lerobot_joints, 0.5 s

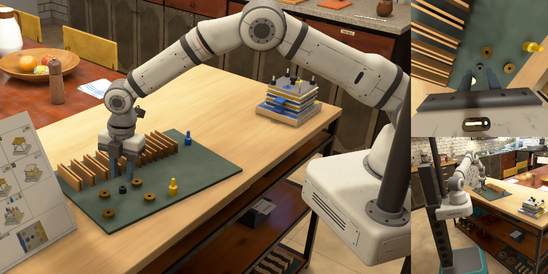R joints -62 60 68 0 51 103, 378 604 64, 1 1 -100, -66 -76 -1, 34. Torso joints 550. Base. Camera -692 854 775, 80 -36 -48, -38 -92 5
{"j1.pos": -62.3, "j2.pos": 60.2, "j3.pos": 68.0, "j4.pos": -0.2, "j5.pos": 51.2, "j6.pos": 103.3, "grip.pos": 31, "t1.pos": 549.7, "forward.pos": 0.0, "left.pos": 0.0, "turn_left.pos": 0.0}

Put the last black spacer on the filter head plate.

{"j1.pos": -62.5, "j2.pos": 63.4, "j3.pos": 67.2, "j4.pos": -0.2, "j5.pos": 48.7, "j6.pos": 103.5, "grip.pos": 31, "t1.pos": 549.7, "forward.pos": 0.0, "left.pos": 0.0, "turn_left.pos": 0.0}
